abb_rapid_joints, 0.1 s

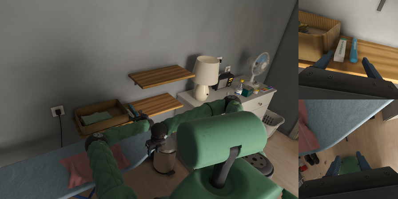R joints 86 48 -99 134 -111 83 88, 570 -130 70, 18 0 -98, 0 -100 0, 49. L joints 79 -1 -107 66 3 -66 -74, 1008 -232 26, 97 0 -26, 0 -100 0, 90. Torso joints 724. Base. Camera -119 344 975, 72 -45 -53, -50 -86 4
T_ROB_R: MoveAbsJ [86.5,47.9,-98.9,134.1,-110.6,83.0,88.4], vmax, fine, tool0;
T_ROB_R: g_MoveTo 48.7;
T_ROB_L: MoveAbsJ [78.8,-1.0,-106.9,66.1,3.4,-66.2,-74.5], vmax, fine, tool0;
T_ROB_L: g_MoveTo 89.7;
Set_torso [724.3];
Set_base [0.0,0.0,0.0];

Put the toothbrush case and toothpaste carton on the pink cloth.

T_ROB_L: MoveAbsJ [78.7,-1.1,-106.8,65.5,3.3,-65.6,-74.5], vmax, fine, tool0;
Set_base [-0.1,0.0,0.0];
